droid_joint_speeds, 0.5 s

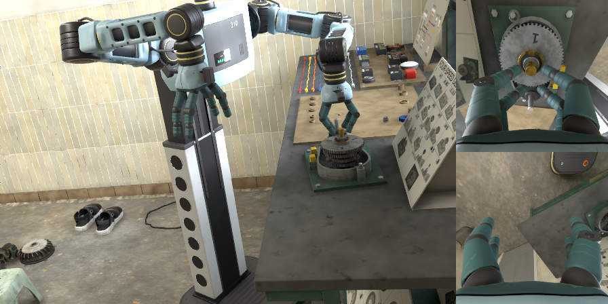R joints 7 108 2 106 -70 94 106, 388 -439 314, 0 0 -100, 0 100 0, 112, tips 19 -66 131, 19 66 131, -19 66 131, -19 -66 131. L joints 77 16 -84 85 -103 91 -74, 475 10 139, 0 0 -100, -80 -60 0, 29, tips 19 22 131, 19 -23 131, -19 -17 131, -19 17 131. Torso joints 778. Base. Camera 1171 -1222 677, -63 68 -37, 77 62 -16

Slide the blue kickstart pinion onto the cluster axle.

[0.00, 0.00, 0.00, 0.00, 0.00, 0.00, 0.00, 0.00, 0.000, 0.000, 0.000, 0.000, 0.000, 0.000, 0.000, 0.000, 0.000, 0.000, 0.000, 0.000, 0.11, 0.05, 0.08, 0.07, 0.10, 0.13, 0.00, 0.72, 0.000, -0.004, 0.000, 0.000, 0.010, 0.000, 0.000, 0.000, 0.000, 0.000, 0.000, 0.000, 0.000, 0.000, 0.000, 0.000]
